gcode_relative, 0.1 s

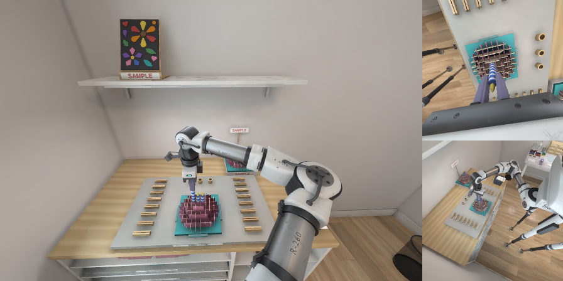R 680 58 207, 0 -1 -100, 100 0 0, 15. Base. Camera 261 -3 653, 87 -3 -49, -4 -100 0

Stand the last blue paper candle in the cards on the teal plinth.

G91 G1 X-0.1 Y-0.1 Z-5.3 A0.0 B0.0 C0.0 S12.3
